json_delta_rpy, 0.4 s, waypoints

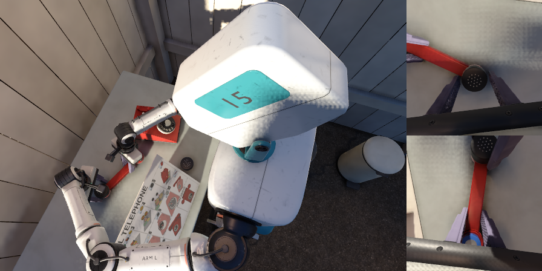R 519 87 19, 12 29 -95, 92 -38 0, 31. L 575 219 43, 0 1 -100, -21 98 0, 68. Base. Camera 114 216 1058, 13 -34 -93, -95 -33 -1

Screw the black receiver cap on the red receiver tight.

{"right": {"position": {"x": 0.2, "y": -0.2, "z": 0.5}, "rotation": {"roll": -0.1, "pitch": 0.0, "yaw": -0.5}, "grip": 0.00}, "left": {"position": {"x": -0.5, "y": 0.3, "z": 0.0}, "rotation": {"roll": -0.5, "pitch": 0.1, "yaw": 44.5}}}
